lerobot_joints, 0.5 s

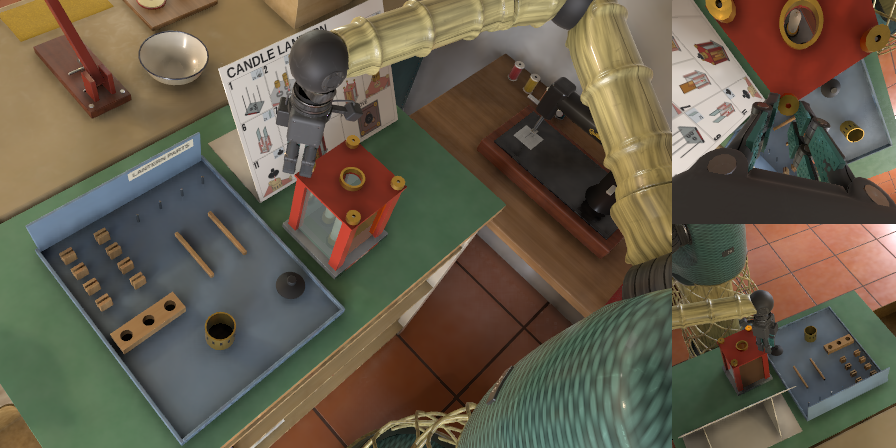R joints 104 47 80 114 -82 -86 -143, 669 -151 237, 0 1 -100, -49 87 0, 23. Torso joints 724. Base. Camera 356 394 1056, 19 -50 -85, -79 -59 17
{"j1.pos": 103.8, "j2.pos": 46.8, "j3.pos": 79.7, "j4.pos": 114.3, "j5.pos": -81.6, "j6.pos": -85.7, "j7.pos": -142.8, "grip.pos": 21, "t1.pos": 723.8, "forward.pos": 0.0, "left.pos": 0.0, "turn_left.pos": 0.0}

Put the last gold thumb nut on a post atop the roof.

{"j1.pos": 103.3, "j2.pos": 46.7, "j3.pos": 78.8, "j4.pos": 114.5, "j5.pos": -82.8, "j6.pos": -84.7, "j7.pos": -142.5, "grip.pos": 13, "t1.pos": 723.9, "forward.pos": 0.0, "left.pos": 0.0, "turn_left.pos": 0.0}
